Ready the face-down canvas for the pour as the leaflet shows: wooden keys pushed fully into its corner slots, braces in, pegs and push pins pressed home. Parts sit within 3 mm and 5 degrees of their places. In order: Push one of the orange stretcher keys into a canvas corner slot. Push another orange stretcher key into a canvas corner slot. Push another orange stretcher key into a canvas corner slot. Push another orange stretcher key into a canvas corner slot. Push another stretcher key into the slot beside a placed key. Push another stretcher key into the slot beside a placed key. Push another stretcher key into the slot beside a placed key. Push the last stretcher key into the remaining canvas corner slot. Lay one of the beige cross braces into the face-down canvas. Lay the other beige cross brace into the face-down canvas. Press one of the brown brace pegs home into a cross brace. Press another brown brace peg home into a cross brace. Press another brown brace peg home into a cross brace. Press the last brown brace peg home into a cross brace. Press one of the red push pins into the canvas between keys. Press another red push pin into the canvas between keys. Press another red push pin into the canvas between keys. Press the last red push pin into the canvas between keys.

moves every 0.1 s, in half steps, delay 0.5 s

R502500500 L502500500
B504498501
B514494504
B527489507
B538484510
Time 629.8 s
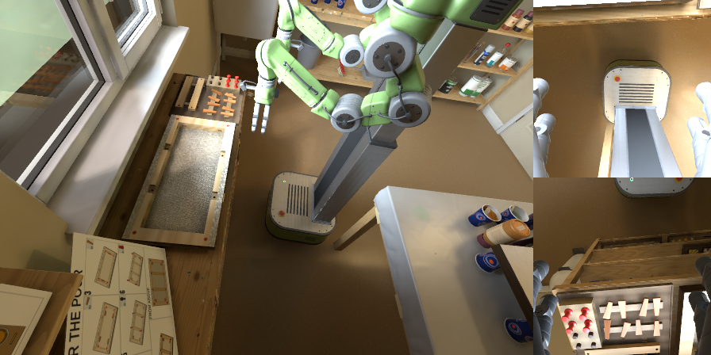C555 R539652504500600500489500401126t518426647i518574647m482574647r482426647e610617499 L522660433500600500511500599126t518574647i518426647m482426647r482574647e590620403

L486504506 B546480513
R488504506 B549479514
B548480513
B542482511
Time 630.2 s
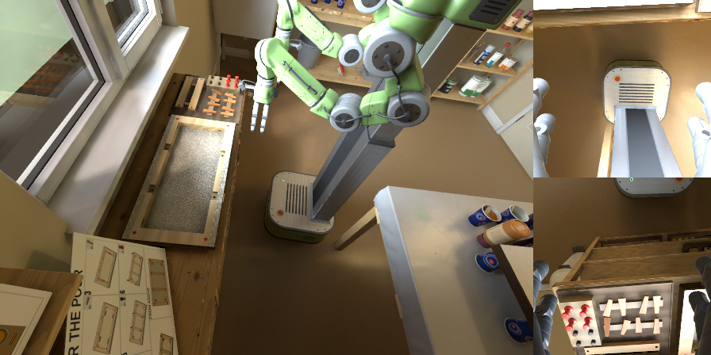C555 R532651506499600500491500400126t518426647i518574647m482574647r482426647e604617502 L517659435499600500509500600126t518574647i518426647m482426647r482574647e585620406

B532486509
B520491506
hold
hold
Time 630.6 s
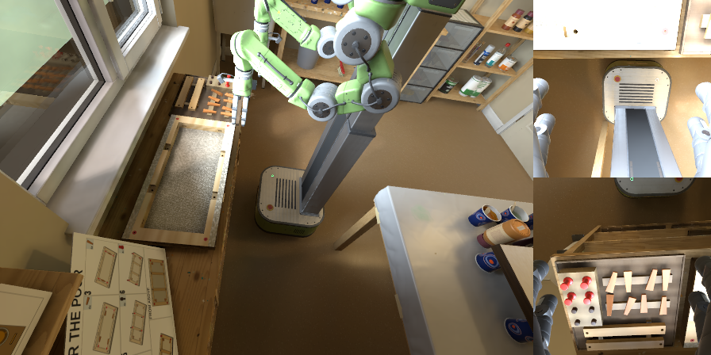C555 R509652514501600500494500400126t518426647i518574647m482574647r482426647e582617513 L497660443500600500506500600126t518574647i518426647m482426647r482574647e567620416

hold
hold
hold
hold
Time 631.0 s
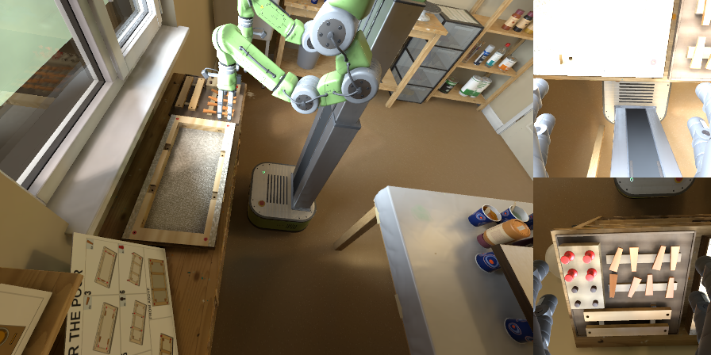C555 R499652517501600500496500400126t518426647i518574647m482574647r482426647e572617517 L488660445500600500504500600126t518574647i518426647m482426647r482574647e559620420

hold
hold
hold
L502498498
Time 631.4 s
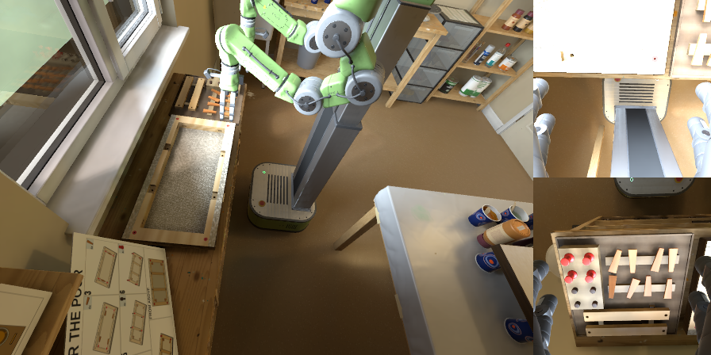C555 R501652516500600500496500400126t518426647i518574647m482574647r482426647e572617517 L490659445500600500504500600126t518574647i518426647m482426647r482574647e558620420

R500500498500494500500t500506500i500494500m500494500r500506500 L486498496500496500500
R492502498500486500500t500512500i500489500m500489500r500511500 L462500489500492500500
R484504494500470498500t500511500i500489500m500489500r500511500 L419500468500482500500
R476506491500456498500t500509499i500490499m500490499r500510499 L388500441500472500500
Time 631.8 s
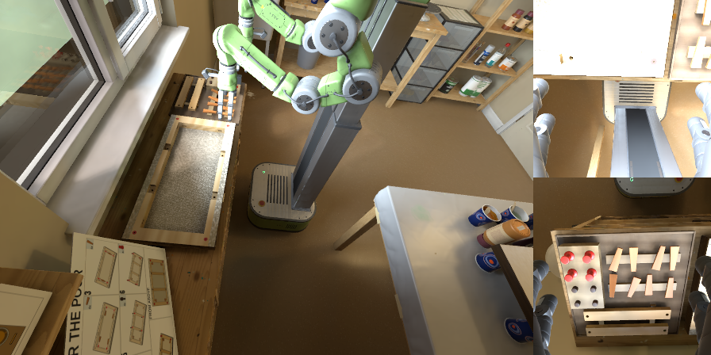C555 R500652517500600500496500400126t518426647i518574647m482574647r482426647e572617517 L489660445500600500504500600126t518574647i518426647m482426647r482574647e558620420

R472506489500446498500t500506500i500489500m500489500r500511500e470502499 L401498407500464502500
R472506489500444498500t500505500i500489500m500489500r500511500e468504499 L434498380500462502500
R476504487502444498500t500505500i500488500m500488500r500512500e470500499 L472498365498460502500
R478504487502442500500t500507500i500489500m500489500r500511500e470504497 L502496362498460504500e495498482
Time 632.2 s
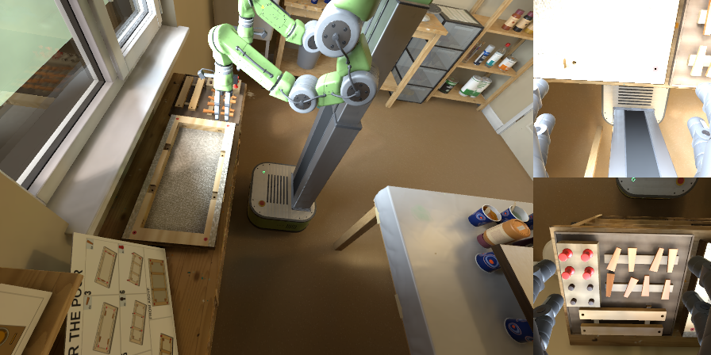C555 R499652516501600500508500400110t518437647i518563647m482563647r482437647e570616517 L480660442501600500496500600126t518574647i518426647m482426647r482574647e550619422

R478506489502442500500t500508500i500489500m500489500r500511500 L520498361498460502500e507500468
R474506491502444500500t500508500i500488500m500488500r500512500 L528498365498460502500e505502468
R472506491502442500500t500509500i500488500m500488500r500512500e470504497 L534498369498458500500e507504470
R472506491502442500500t500509500i500488500m500488500r500512500e472508495 L544500373498458500500e504500484
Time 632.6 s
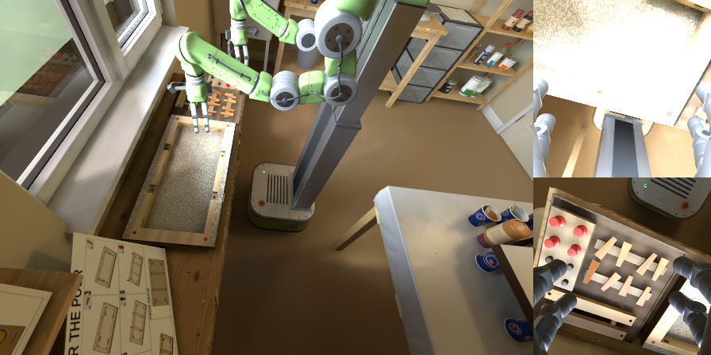C555 R491654513503600502553500415087t518445647i518548647m482548647r482452647e563616517 L464660414501600501465500594126t518574647i518426647m482426647r482574647e538618418

R472506491502444500500t500509500i500488500m500488500r500512500e486502498 L554500374498460500500e515502472
R474506489502444500500t500511500i500489500m500489500r500511500 L566500378498460500500
R476506489502442500500t500512500i500494500m500494500r500506500 L579498384496460498500
R476506491502442500500t500512500i500496500m500496500r500504500 L587498391496460498500
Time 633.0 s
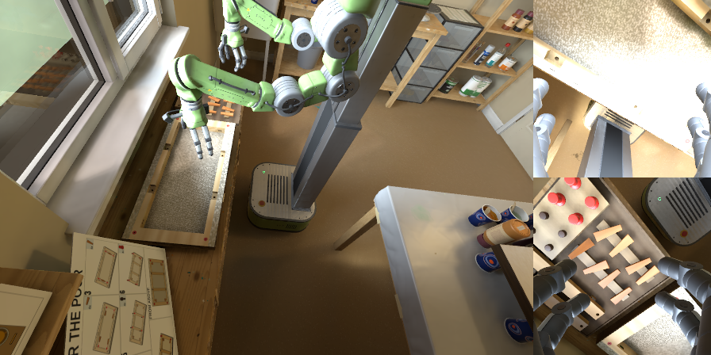C555 R486656511503600504581500442066t518455647i518536647m482536647r482464647e557617516 L469660388500600501441499581126t518574647i518426647m482426647r482574647e539618411

R474506491502444502500t500502499i500497499m500497499r500503499 L593500399498460500500
R474506491500444502500t500506498i500487496m500487496r500513496 L599504405498458500500
R474506491500444502500t500503500i500499500m500499500r500501500 L608520419498460498500
R474506491502442502500 L614542437498462498500
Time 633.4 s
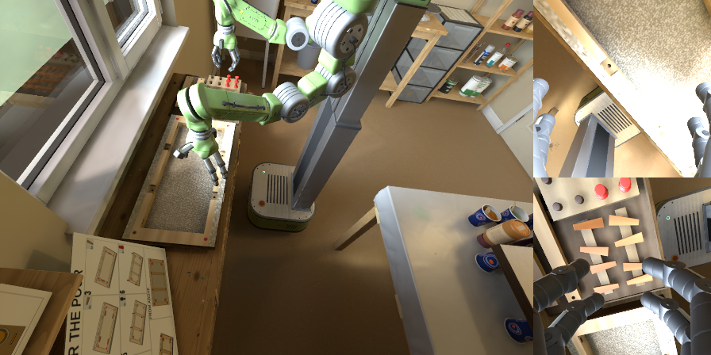C555 R479657509502600507598499483040t518468647i518524647m482524647r482476647e552616515 L482660361500600501420499559126t518574647i518426647m482426647r482574647e543618405

R474506493502442502500t500503501 L605568471498468498500
R474506493502444504500t500504499i500494498m500494498r500506498 L588584501498478498500
R476506491502444504500t500502500i500501500m500501500r500499500 L563594530498488498500
R474506491500442502500 L543596549
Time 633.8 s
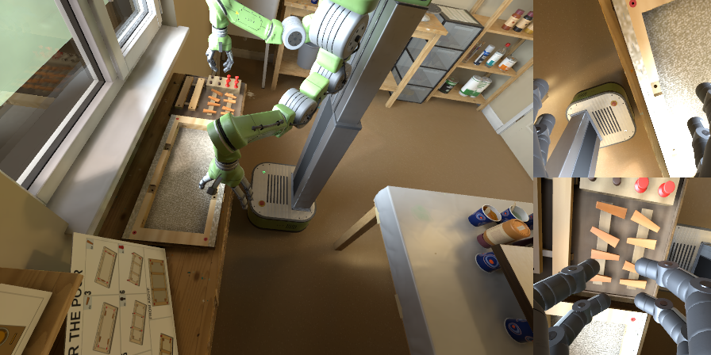C555 R473659506499600508597499526024t518476646i518516645m482516645r482484645e548615514 L503662341499600501405499532126t518574647i518426647m482426647r482574647e548620400

R474506493500442502500 L534596559
R474506495500444504500e488514498 L532596561e519518539
R474506493500444504500 L532596565
R474506491500444504500 L534594567
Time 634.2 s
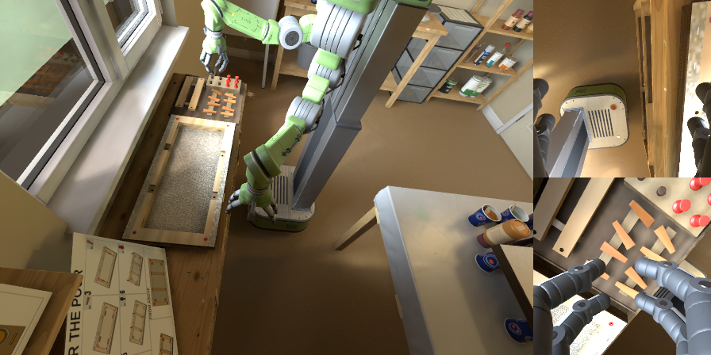C555 R466661504494599508572499569023t518479646i518518646m482518646r482482646e545615513 L523682340500600500401500515126t518574647i518426647m482426647r482574647e556630407

R476506491500444504500 L536594569
R478504493500450504500 L538596571
R486502496500466504500 L538596575
R494502498500480502500 L538594575
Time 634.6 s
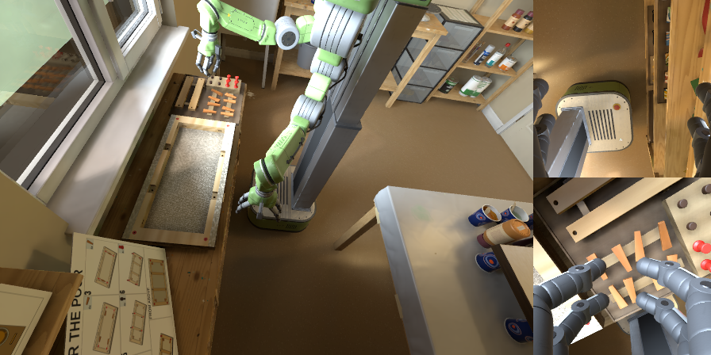C555 R459663502490599505536500593026t518479646i518521646m482521646r482479646e541616513 L530704354500600500401500515126t518574647i518426647m482426647r482574647e563635420

R498500500 L536588571
L534578563
L523552543
L513526524
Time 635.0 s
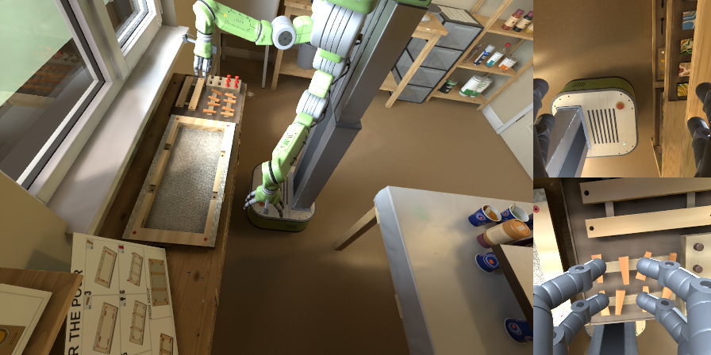C555 R455664500487599501505500600026t518479646i518521646m482521646r482479646e538615512 L537725369500600500401500515126t518574647i518426647m482426647r482574647e569638433

L506510510
hold
hold
hold
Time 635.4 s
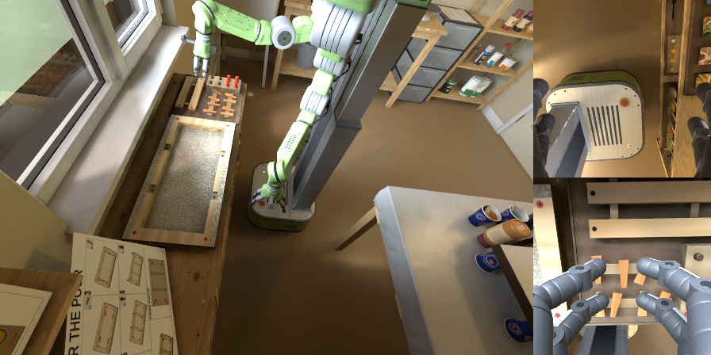C555 R455664500486599501503500600026t518479646i518521646m482521646r482479646e538615512 L543739381500600500401500515126t518574647i518426647m482426647r482574647e573639441

hold
hold
R504498500
hold
hold
R502498500
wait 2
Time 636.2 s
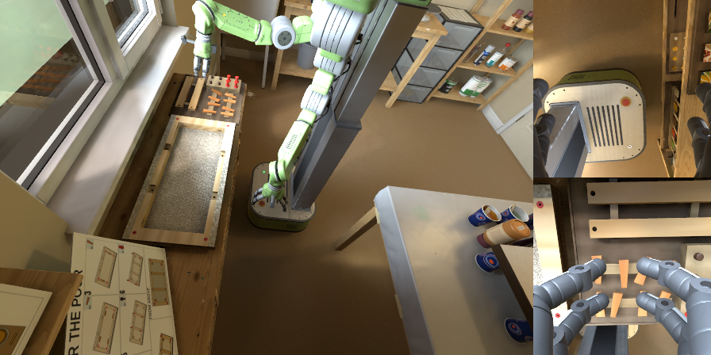C555 R455664500486599501503500600026t518479646i518521646m482521646r482479646e538615512 L543740381500600500401500515126t518574647i518426647m482426647r482574647e573639442

R502508500 L502508500
R502522500e500522500 L502522500e500526502
R502536500e500540500 L500536500e502544504
R502546502e500550500 L500548500e502552502
R502554500e502550500 L500554500e500550498
R502556500e502550500 L502556500e498548496
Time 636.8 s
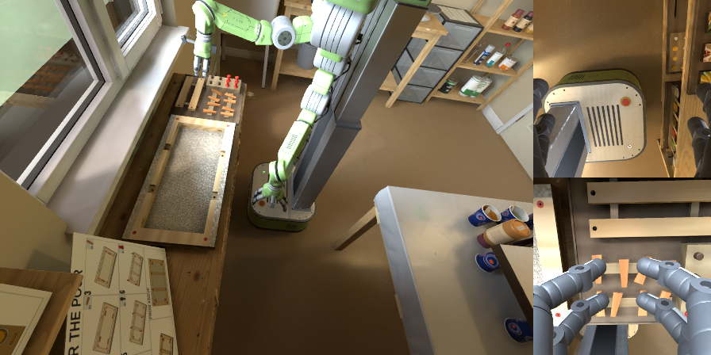C555 R455664500486599501503500600026t518479646i518521646m482521646r482479646e538616512 L543741381500600500401500515126t518574647i518426647m482426647r482574647e573640441

R502548500e500548500 L502548500e498546498
R502542500e500546500 L502544500e500546500
R502542500e500544500 L502542500e500544500
R502538502e500542500 L500538500e502542502
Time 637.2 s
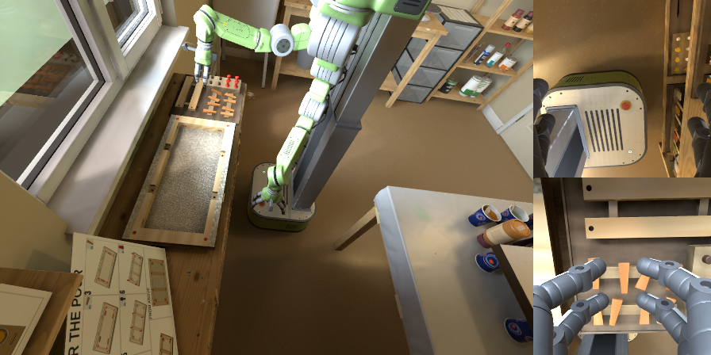C555 R455675500486599501503500600026t518479646i518521646m482521646r482479646e538626512 L543751381500600500401500515126t518574647i518426647m482426647r482574647e573650441

R502524502e498534500 L500526500e502538504
R502510500 L502510500
hold
hold
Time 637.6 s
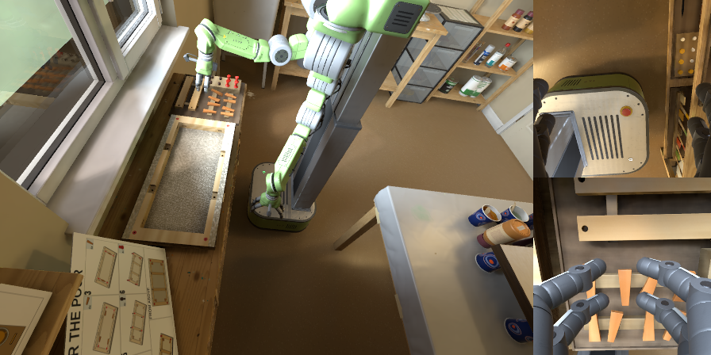C555 R455685500486599501503500600026t518479646i518521646m482521646r482479646e538636512 L544762381500600500401500515126t518574647i518426647m482426647r482574647e573660441

R502500500
hold
R502500502
R502506504
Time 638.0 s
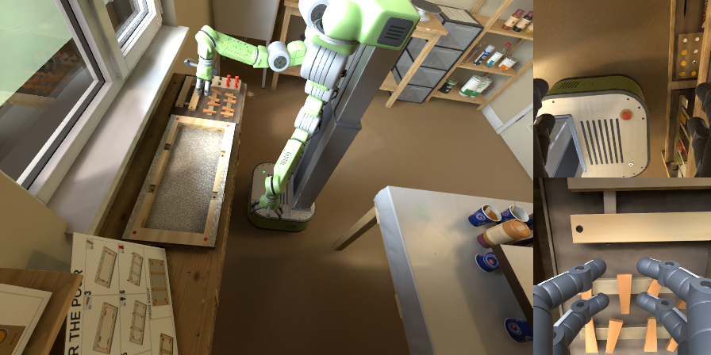C555 R455689500486599501503500600026t518479646i518521646m482521646r482479646e538641512 L543765381500600500401500515126t518574647i518426647m482426647r482574647e573665442

R502516506498500500500
R502534506
R502550504
R502558500
R502556500
